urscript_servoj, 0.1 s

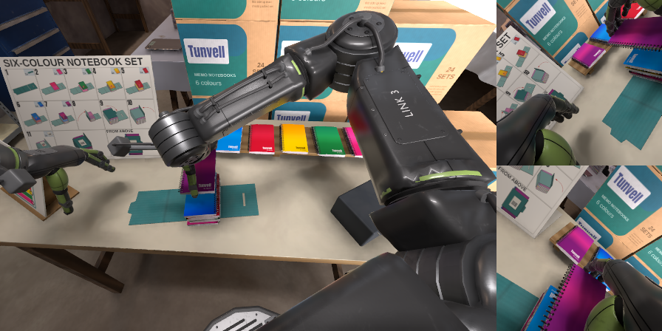R joints 105 24 -107 117 63 -90 118, 455 -72 914, 2 0 -100, 93 -38 2, 96, tips 14 -24 117, 21 117 118, 4 118 119, -12 118 116, -28 106 101. L joints 84 54 -81 107 82 -57 9, 501 158 926, 1 -2 -100, -71 70 -2, 96, tips 15 12 123, 21 -106 124, 4 -106 125, -13 -107 122, -28 -104 102. Torso joints 354. Base. Camera 93 -33 1320, 59 -29 -75, -44 -90 0
servoj([1.8400, 0.4165, -1.8707, 2.0488, 1.0987, -1.5761, 2.0512]) # right
rq_move(0) # right
set_thumb([0.014, -0.024, 0.117]) # right
set_index([0.021, 0.117, 0.118]) # right
set_middle([0.004, 0.118, 0.119]) # right
set_ring([-0.012, 0.118, 0.116]) # right
set_little([-0.028, 0.106, 0.101]) # right
servoj([1.4704, 0.9474, -1.4135, 1.8737, 1.4399, -0.9998, 0.1652]) # left
rq_move(0) # left
set_thumb([0.015, 0.012, 0.123]) # left
set_index([0.021, -0.106, 0.124]) # left
set_middle([0.004, -0.106, 0.125]) # left
set_ring([-0.013, -0.107, 0.122]) # left
set_little([-0.028, -0.104, 0.102]) # left
set_torso([0.354])
set_base([0.000, 0.000, 0.0000])

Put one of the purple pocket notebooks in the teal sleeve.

servoj([1.8065, 0.4015, -1.8848, 2.1150, 1.0683, -1.5933, 2.1168]) # right
set_thumb([0.012, -0.019, 0.118]) # right
set_index([0.021, 0.106, 0.122]) # right
set_middle([0.004, 0.112, 0.120]) # right
set_ring([-0.012, 0.113, 0.118]) # right
set_little([-0.028, 0.108, 0.100]) # right
servoj([1.4693, 0.9462, -1.4142, 1.8718, 1.4391, -0.9986, 0.1643]) # left
set_base([0.000, 0.000, 0.0001])
